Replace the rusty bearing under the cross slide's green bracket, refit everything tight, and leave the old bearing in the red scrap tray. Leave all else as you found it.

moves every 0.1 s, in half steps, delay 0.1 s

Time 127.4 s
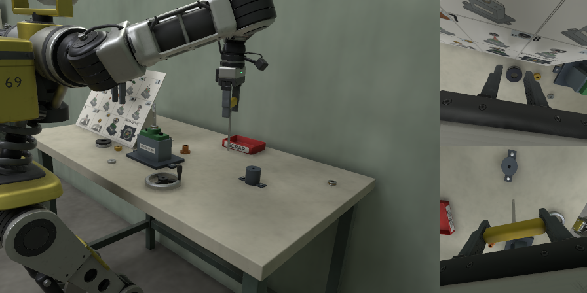C517 R507548492502600500451501413083e512483420 L410561566500600500575500434038e338504566

R432490530500614502500e478456544
R432490530500614500500e476458545
R432490530502616500500e472460545
R432490530502616500500e466458544
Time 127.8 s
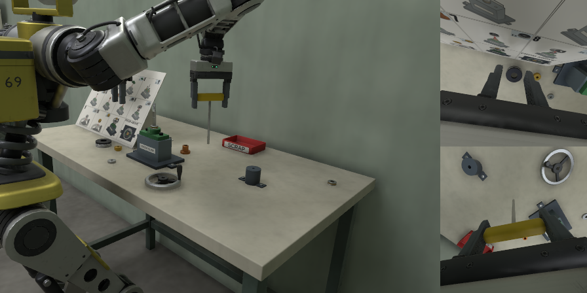C517 R492546498501600499402501481083e506474430 L410561566500600500575500434038e338504566

R431490532500614502500e460456547
R434490530500614502500
R434490530502614500500
R432490530502614500500
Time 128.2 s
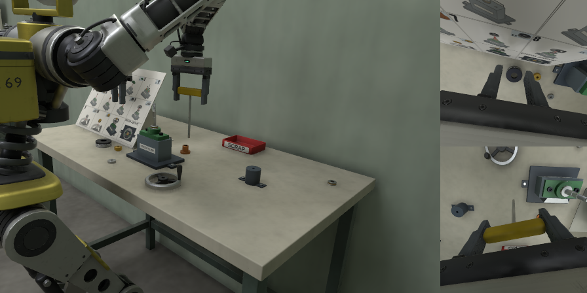C517 R477544505500600499422500562083e496464440 L410561566500600500575500434038e338504566

R432490530500614500500e432452546
R436490530500612500500e432460544
R438492528500606500500e445476537
R451494522500582500500e458486527
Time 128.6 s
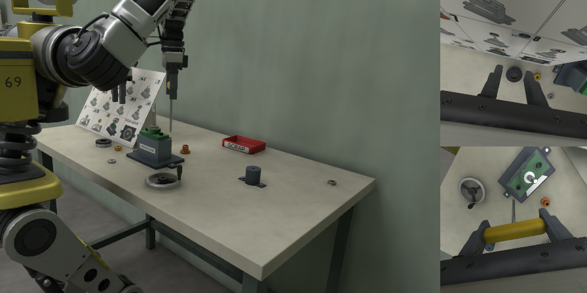C517 R463542511500600499494501600083e483456449 L410561566500600500575500434038e338504566

R468496514500554500500
R485502506502528500500
R496508501
R500506500
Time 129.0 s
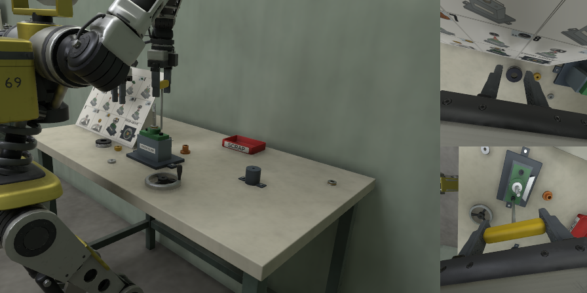C517 R458542513500600500520500598083e478454452 L410561566500600500575500434038e338504566

hold
hold
R500506498
R500514498
R500518498
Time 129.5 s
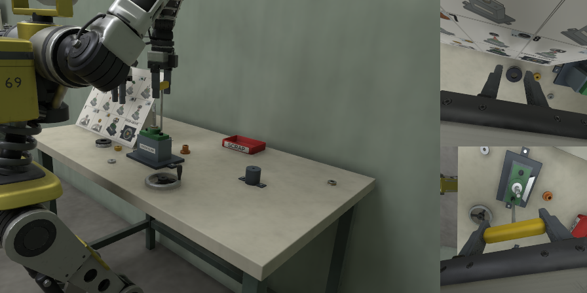C517 R458544513500600500520500598083e478455453 L410561566500600500575500434038e338504566

R500518500
hold
hold
hold
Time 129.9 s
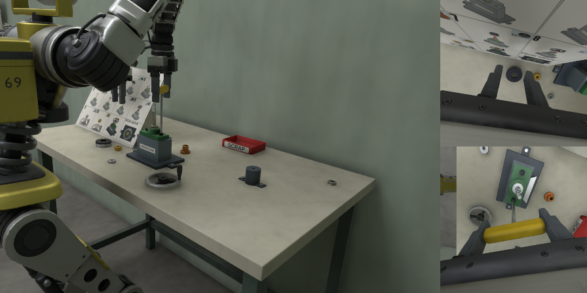C517 R458546513500600500520500598083e478455453 L410561566500600500575500434038e338504566

R502506500500456500500
R502506500500414500500
R502506500500398500500
R502506500500396500500
